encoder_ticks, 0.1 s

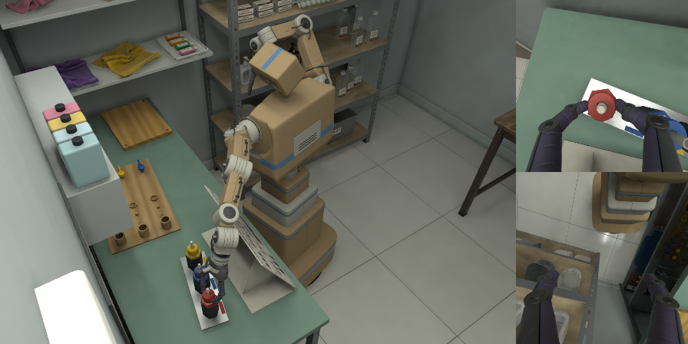R joints 144 18 -97 108 -84 48 90, 314 -146 238, 0 0 -100, 0 100 0, 126, tips 0 -74 146, 0 74 147. L joints 67 141 -134 39 -16 55 -148, -318 786 120, 1 41 -91, 100 -3 0, 34, tips 0 25 145, 0 -26 146. Torso joints 348. Base. Camera -976 1237 1400, 50 -53 -68, -73 -68 -1
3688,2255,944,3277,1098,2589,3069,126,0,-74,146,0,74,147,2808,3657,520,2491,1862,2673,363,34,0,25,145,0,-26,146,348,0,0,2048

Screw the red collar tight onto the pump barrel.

3689,2255,944,3278,1098,2588,3069,126,0,-74,146,0,74,147,2878,3627,443,2360,1934,2785,301,20,0,19,143,0,-17,144,348,0,0,2048
